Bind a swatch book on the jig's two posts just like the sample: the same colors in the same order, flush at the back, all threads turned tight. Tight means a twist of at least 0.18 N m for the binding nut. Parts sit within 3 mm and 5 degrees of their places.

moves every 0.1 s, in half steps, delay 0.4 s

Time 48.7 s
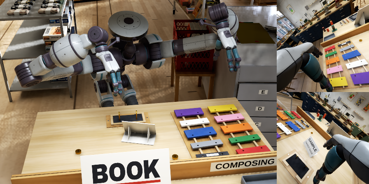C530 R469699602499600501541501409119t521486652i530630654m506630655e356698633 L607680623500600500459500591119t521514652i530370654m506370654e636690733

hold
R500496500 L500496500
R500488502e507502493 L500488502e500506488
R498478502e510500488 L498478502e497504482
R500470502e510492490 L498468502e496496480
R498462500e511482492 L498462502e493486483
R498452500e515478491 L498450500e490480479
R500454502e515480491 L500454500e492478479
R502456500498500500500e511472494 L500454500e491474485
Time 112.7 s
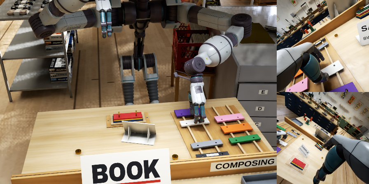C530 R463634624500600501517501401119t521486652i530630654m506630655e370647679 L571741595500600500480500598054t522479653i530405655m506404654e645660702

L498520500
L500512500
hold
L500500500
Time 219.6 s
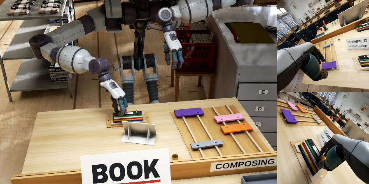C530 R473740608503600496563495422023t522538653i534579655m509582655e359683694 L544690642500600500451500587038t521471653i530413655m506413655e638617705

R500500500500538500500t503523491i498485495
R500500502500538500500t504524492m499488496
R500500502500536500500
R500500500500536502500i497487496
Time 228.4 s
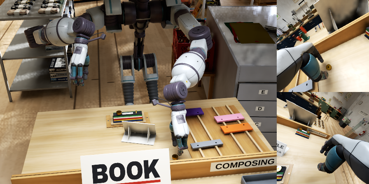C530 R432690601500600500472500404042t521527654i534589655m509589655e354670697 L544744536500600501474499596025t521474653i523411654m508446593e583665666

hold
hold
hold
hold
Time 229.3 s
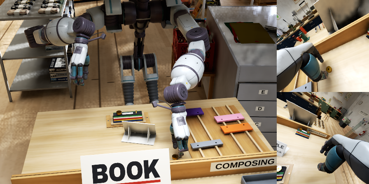C530 R432690601500600500472500404042t521527654i534589655m509589655e354670697 L544744534499600500474500596024t522473653i523411654m508446593e579667665

L496520501500498500500t500498500i500501500m500500501
L500514500t500501500
hold
hold
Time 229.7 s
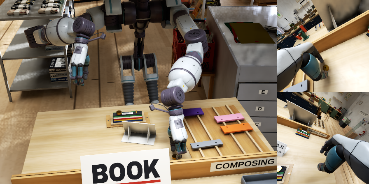C530 R432690601500600500472500404042t521527654i534589655m509589655e354670697 L542749535500600500470500595022t522472653i522413654m508446592e577669665

Li500499500
hold
hold
L500502500
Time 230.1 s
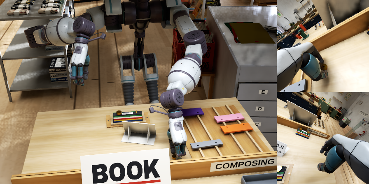C530 R433690601500600500472500404042t521527654i534589655m509589655e354670697 L542751535500600500469500595021t522471653i522413654m508446593e576671665

L500504500
L500506500
L500506500
L500506500
L500506500
L500500500
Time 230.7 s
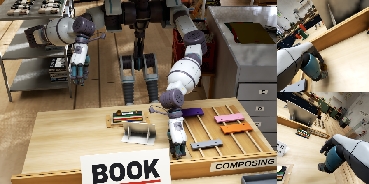C530 R432690601500600500472500404042t521527654i534589655m509589655e354670697 L542752535500600500469500595022t521471653i523412654m508446593e576671665

Lt500496500i500503500m500500498
Lt500494499i500505499m500501496
hold
Li500504499m500500496
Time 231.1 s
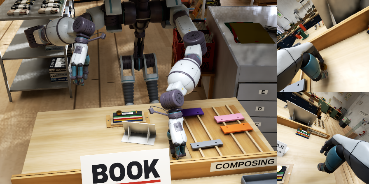C530 R432690601500600500472500404042t521527654i534589655m509589655e354670697 L542752535500600499469500595022t522471653i523412654m508446593e576672665

Li500502500m500500496
Lt500501501i500498501m500499504
Lt500499501i500500501
Lt500498501i500501501
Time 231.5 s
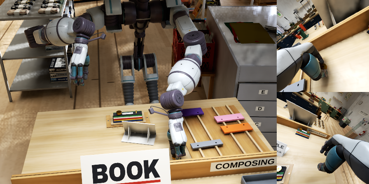C530 R432690601500600500472500404042t521527654i534589655m509589655e354670697 L542752535500600500469500595014t522466652i523417654m508447590e576672665

Lt500496500i500503500
Lt500496500i500504500
Lt499496500i500505500
Lt500501500i499500500
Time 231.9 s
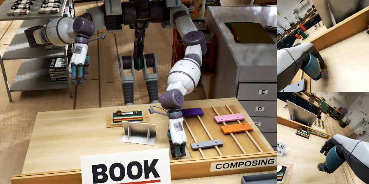C530 R432690601500600500472500404042t521527654i534589655m509589655e354670697 L542752535500600500469500595014t522466653i523417654m509446592e576672665

Lt500496499i500504499m500500499
Lt501491497i501509497m500500496
Lt502487497i502512497
L500494500m500500496
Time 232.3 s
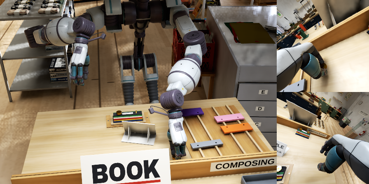C530 R432690601500600500472500404042t521527654i534589655m509589655e354670697 L542752535500600500469500595010t521463653i523419655m509446593e576672665

L500482502t501488497m500500496
L500460502m500500496
L498430502i501512497m500500496
L498408502500502500500m500500496
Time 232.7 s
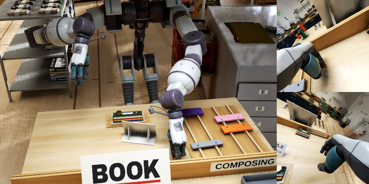C530 R432690601500600500472500404042t521527654i534589655m509589655e354670697 L542752535500600500469500595008t522462653i523420654m509446589e576672665

L497392507e523436502
L491402518502504500500t502489497i502512497m500500496e527434505
L482418532502506500500
L473448554502506500500
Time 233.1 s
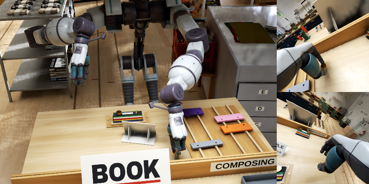C530 R432690601500600500472500404042t521527654i534589655m509589655e354670697 L542742535500600500469500595008t521461653i523420655m509446584e578667665

L459466575500506500500m500499498
L450484595500506500500e559458520
L444496604502506500500e553464523
L444498604502506502500e542468519
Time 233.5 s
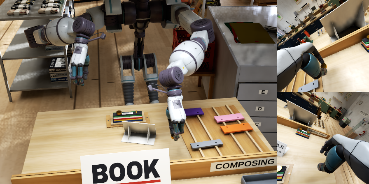C530 R432690601500600500472500404042t521527654i534589655m509589655e354670697 L539724540500600500473500596008t522461653i523420655m509445580e585655666

L442500604504508501500e536474518
L444500604504508499500e529478515
L444502604502506500500e523482512
L442502604502506500500e516484509
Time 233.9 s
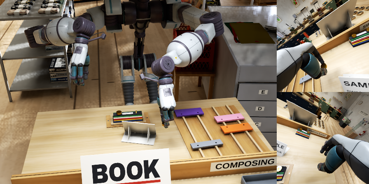C530 R433690601500600500472500404042t521527654i534589655m509589655e354670697 L529721558501600499476501597009t522461653i523420655m509444579e597647670

L442498604502506500500e507480507
L442504604504508501500e503488504
L444510602502508502500e500492502
L450526591502506500500e495506497
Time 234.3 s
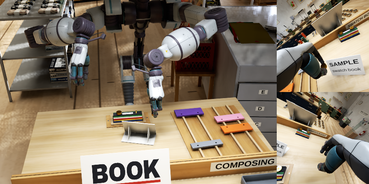C530 R432690601500600500472500404042t521527654i534589655m509589655e354670697 L518721579501600499481501598009t522461653i523420655m509444579e603642673

L461548572502504500500e488516492
L474560548
L486552525
L494534509
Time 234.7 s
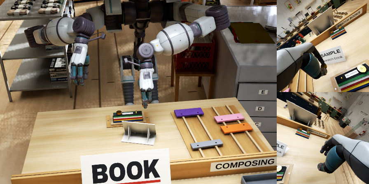C530 R432690601500600500472500404042t521527654i534589655m509589655e354670697 L507722600501600499486501599009t522461653i523420655m509444579e605639675

hold
hold
hold
hold
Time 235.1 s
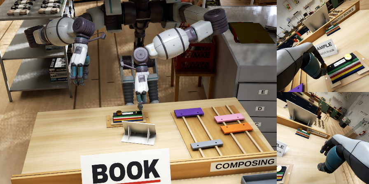C530 R432690601500600500472500404042t521527654i534589655m509589655e354670697 L502732609501600500487500599009t522461653i523420655m509444579e603643673

hold
hold
hold
L500500500
hold
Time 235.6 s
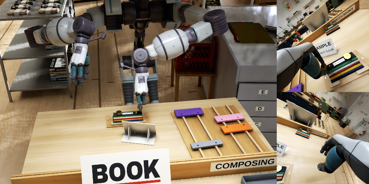C530 R432690601500600500472500404042t521527654i534589655m509589655e354670697 L502733609501600500487500599009t522461653i523420655m509444579e602645673

hold
L498500500
L494500499
L489502498
L487502498500502500500
L487502498
L489502498
L489502498500500502500
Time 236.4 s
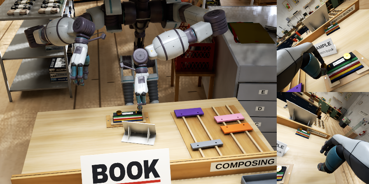C530 R432690601500600500472500404042t521527654i534589655m509589655e354670697 L501733609501600500487500599009t522461653i523420655m509444579e602645673

L490504500
L492506499
L494510499e493500497
L498512498e493500497
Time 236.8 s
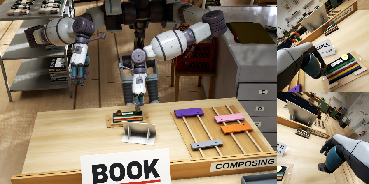C530 R432690601500600500472500404042t521527654i534589655m509589655e354670697 L499734608501600500488500599009t522461653i523420655m509444579e600646672

L498512500
L500510500
L500510500
L500508500
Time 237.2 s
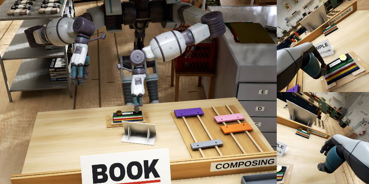C530 R432690601500600500472500404042t521527654i534589655m509589655e354670697 L497735608500600500488500599009t522461653i523420655m509444579e599646671

L500506500
L502504500t503488497i501510497
hold
hold
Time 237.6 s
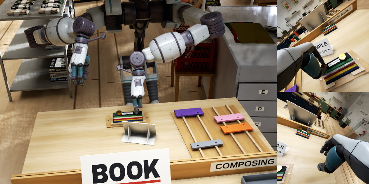C530 R432690601500600500472500404042t521527654i534589655m509589655e354670697 L497737608500600500488500599009t522462653i524421655m509445579e598647671

Lt501487497i502513497m500500501
L500504500t500498499i500501499m500500502
Lt500505500i500495500m500500503
Lm500500503
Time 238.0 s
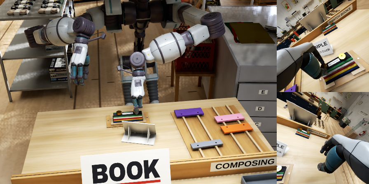C530 R432690601500600500472500404042t521527654i534589655m509589655e354670697 L497738608500600500488500599009t522462653i523421654m509445579e598648671

Lm500500503
Lm500500503
L500500500
Lt500497500i500503500m500500502
Lt501491499i501509499
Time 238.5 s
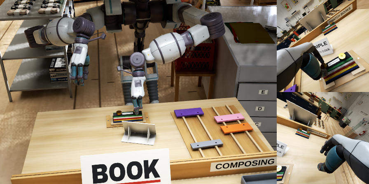C530 R432690601500600500472500404042t521527654i534589655m509589655e354670697 L497738608500600500488500599015t522466653i523417654m509445582e598648671

Lt501484497i502516497m500500502
Lt501483496i502516496
Lt498485496i503515496
Lt497484496
Lt496484496i504516496
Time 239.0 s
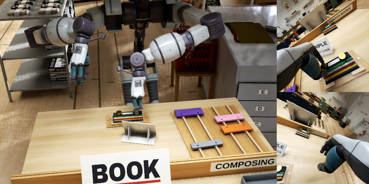C530 R432690601500600500472500404042t521527654i534589655m509589655e354670697 L497738608500600500488500599012t523464653i524419654m509445585e598648671

Lt497483496i505516495
Lt497482496i505517495
Lt498481497i504517495m500500501
Lt500480497i502517495
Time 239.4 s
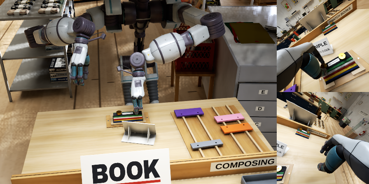C530 R432690601500600500472500404042t521527654i534589655m509589655e354670697 L497738608500600500488500599009t520462653i525422654m509445586e598648671

Li500517495
Lt504482497i498517495
Lt496499500i504501500
Lt495501500i505499500
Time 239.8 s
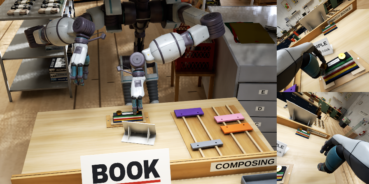C530 R432690601500600500472500404042t521527654i534589655m509589655e354670697 L497738608500600500488500599005t512460653i533424655m509445586e598648671

Lt497503500i503497500
Lt504507500i497493500
Lt511509500i489491500
Lt516508500i484492500
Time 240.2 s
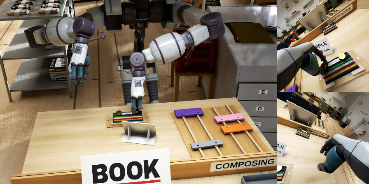C530 R432690601500600500472500404042t521527654i534589655m509589655e354670697 L497738608500600500488500599000t507456653i538428655m509445587e598648671

Lt514504500i487497500
Lt508496499i493505499
Lt504488497i499513497
Lt502483496i501516496
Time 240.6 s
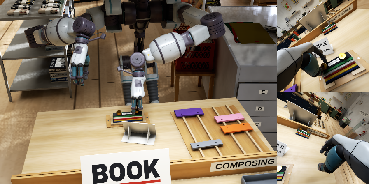C530 R432690601500600500472500404042t521527654i534589655m509589655e354670697 L497738608500600500488500599008t509461653i537421655m509445587e598648671

Lt498484496i502516496
Li503515496
Lt497484496i504515496
Lt497483496i505516495
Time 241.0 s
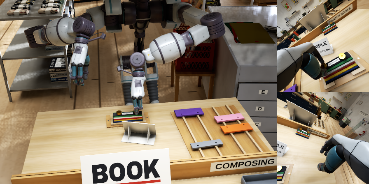C530 R432690601500600500472500404042t521527654i534589655m509589655e354670697 L497738608500600500488500599010t522463653i524421654m509445587e598648671

Lt497482496i505517495
Lt498481496i505517495
Lt499480497i503518495
Lt501480497i501518495
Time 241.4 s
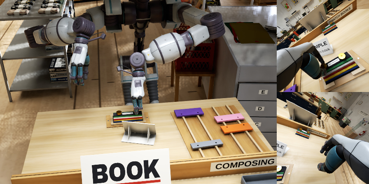C530 R432690601500600500472500404042t521527654i534589655m509589655e354670697 L497738608500600500488500599009t519462653i525422655m509445587e598648671

Li499517495
Lt497498500i503503500
Lt496501500i505500500
Lt496502500i504498500
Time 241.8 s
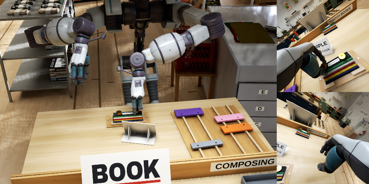C530 R432690601500600500472500404042t521527654i534589655m509589655e354670697 L497738608500600500488500599004t511459653i534424655m509445587e598648671

Lt501505500i499495500
Lt509508500i492492500
Lt515509500i486492500
Lt515507500i485494500
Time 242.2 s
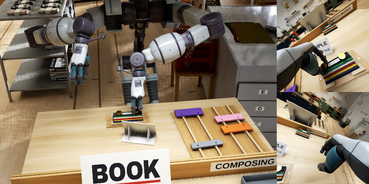C530 R432690601500600500472500404042t521527654i534589655m509589655e354670697 L497738608500600500488500599000t505456653i539427655m509445587e598648671

Lt510500499i490501499
Lt506491498i497510498
Lt503484497i501516497
Lt499484496i502516496
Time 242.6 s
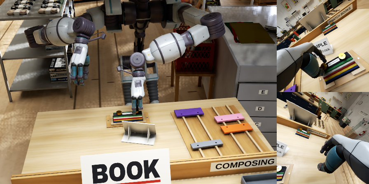C530 R432690601500600500472500404042t521527654i534589655m509589655e354670697 L497738608500600500488500599011t512463653i533419655m509445587e598648671

hold
Lt498484496i504516495
Lt498483496i505516495
Lt497482496i505516495
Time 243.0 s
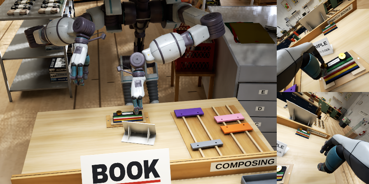C530 R432690601500600500472500404042t521527654i534589655m509589655e354670697 L497738608500600500488500599010t522463653i524421654m509445587e598648671

Lt498481496i505517495
Lt499480496i504518495
Lt500480497i502518495
Lt502481497i499518495
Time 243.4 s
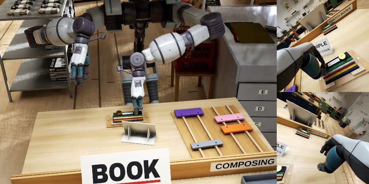C530 R432690601500600500472500404042t521527654i534589655m509589655e354670697 L497738608500600500488500599009t518462653i527422655m509445587e598648671

Lt497496500i503504500
Lt496500500i504501500
Lt495501500i504499499
L500502500t499503500i501497499
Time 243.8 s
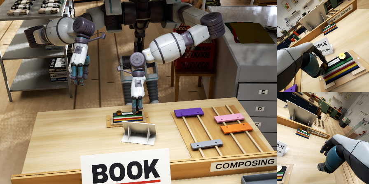C530 R432690601500600500472500404042t521527654i534589655m509589655e354670697 L497738608500600500488500599002t510458653i536425655m509445587e598648671

Lt505507500i495493500
Lt513509500i488491500
Lt516508500i484492500
Lt513503500i488498500
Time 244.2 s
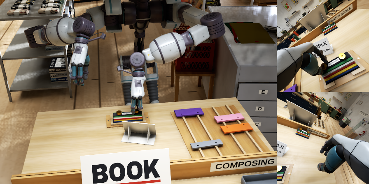C530 R432690601500600500472500404042t521527654i534589655m509589655e354670697 L497738608500600500488500599000t504456653i540427655m509445587e598648671

Lt508495499i495506499
Lt504486497i500514497
Lt502483496i501517496
Lt498484496i502516496
